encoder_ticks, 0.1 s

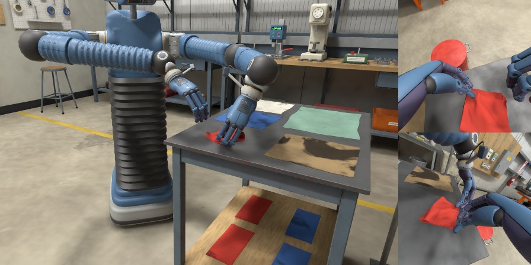R joints 100 19 -96 90 -133 50 -94, 859 170 867, 14 37 -92, 97 15 21, 18, tips 15 26 144, 23 58 142, 6 59 142, -10 60 138. L joints 95 24 -84 42 109 -80 -7, 965 216 831, -52 -15 -84, -76 53 37, 8, tips 15 -31 144, 23 -53 142, 6 -54 142, -11 -54 137. Torso joints 242. Camera 1753 -79 1141, -91 25 -34, 26 97 2
3189,2259,951,3076,538,2615,983,18,15,26,144,23,58,142,6,59,142,-10,60,138,3123,2317,1093,2521,3283,1135,1972,8,15,-31,144,23,-53,142,6,-54,142,-11,-54,137,242

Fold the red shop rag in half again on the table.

3189,2259,951,3076,538,2615,983,18,15,25,144,23,58,142,6,58,142,-10,59,138,3123,2317,1093,2521,3283,1135,1972,14,15,-27,144,23,-56,142,6,-56,142,-11,-57,137,242
